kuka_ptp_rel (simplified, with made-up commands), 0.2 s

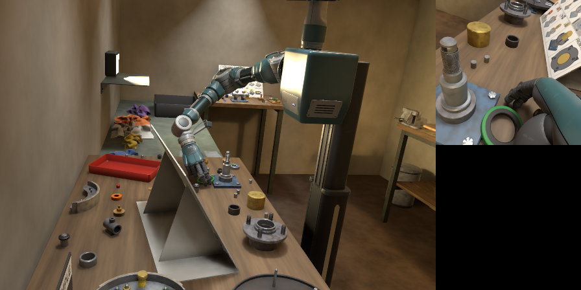R joints 58 61 -96 99 118 -57 -65, 330 -169 20, -40 2 -92, 1 100 2, 78, tips 15 1 125, 24 93 126, 6 94 125, -10 40 66, -22 39 59. Torso joints 807. Base. Camera 566 1112 555, -20 -93 -29, -98 18 8

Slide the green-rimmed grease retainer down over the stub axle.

PTP_REL {A1 -0.34, A2 -0.30, A3 0.05, A4 -0.58, A5 0.06, A6 0.07, A7 -0.41}
GRIP(78.0)
